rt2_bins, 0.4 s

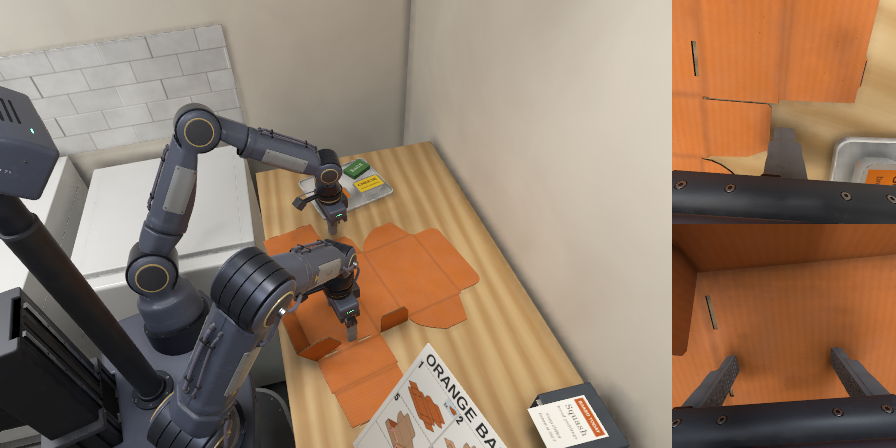R 417 -45 15, 1 0 -100, 0 100 0, 99. L 517 217 28, 0 0 -100, 1 100 0, 0. Base. Camera 209 -587 933, 26 65 -72, 90 -43 -6

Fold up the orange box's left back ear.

0 128 128 128 128 128 128 24 129 118 122 128 128 128 254 128 128 128
